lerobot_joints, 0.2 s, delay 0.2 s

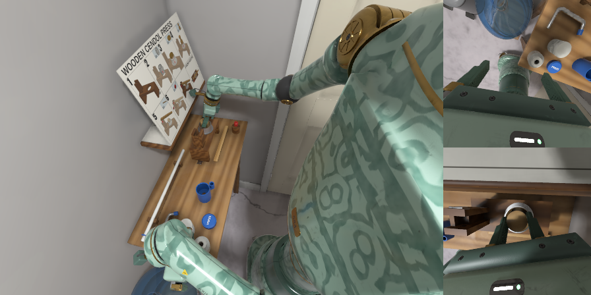R joints 12 37 6 64 66 -78 -6, 434 -534 947, 33 4 -94, 10 -100 -1, 38. L joints 21 -5 -28 82 51 -128 75, 407 61 978, 0 0 -100, 0 -100 0, 110. Torso joints 556. Base. Camera 273 158 1620, 8 -62 -78, -100 -7 -5
{"right_j1.pos": 12.3, "right_j2.pos": 36.6, "right_j3.pos": 5.9, "right_j4.pos": 63.9, "right_j5.pos": 65.9, "right_j6.pos": -77.9, "right_j7.pos": -5.8, "right_grip.pos": 35, "left_j1.pos": 20.8, "left_j2.pos": -5.0, "left_j3.pos": -28.4, "left_j4.pos": 82.2, "left_j5.pos": 50.9, "left_j6.pos": -127.8, "left_j7.pos": 75.0, "left_grip.pos": 100, "t1.pos": 555.7, "forward.pos": 0.0, "left.pos": 0.0, "turn_left.pos": 0.0}

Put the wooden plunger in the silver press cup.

{"right_j1.pos": 12.0, "right_j2.pos": 36.6, "right_j3.pos": 6.0, "right_j4.pos": 64.3, "right_j5.pos": 65.8, "right_j6.pos": -77.7, "right_j7.pos": -5.8, "right_grip.pos": 53, "left_j1.pos": 20.8, "left_j2.pos": -5.0, "left_j3.pos": -28.4, "left_j4.pos": 82.2, "left_j5.pos": 50.9, "left_j6.pos": -127.8, "left_j7.pos": 75.0, "left_grip.pos": 100, "t1.pos": 555.7, "forward.pos": 0.0, "left.pos": 0.1, "turn_left.pos": 0.0}
